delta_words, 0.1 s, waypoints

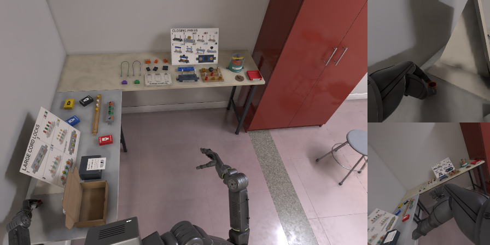R 135 943 578, -92 32 22, 24 -1 97, 81, tips 13 -10 103, 18 89 104, 3 90 105, -11 90 102, -24 88 86. L -686 1278 485, 32 78 54, 86 0 -52, 2, tips 13 -28 105, 13 -50 105, 6 -37 56, -8 -35 50, -18 -34 45. Base. Camera 1309, 5 77 64, 100 -6 0

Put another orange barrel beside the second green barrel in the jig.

R left 1 near 1 tipaway 0 L right 18 up 59 near 16 tipaway 0 close 2t500494497i501506498m500499500r499501499l501500500 B500500500
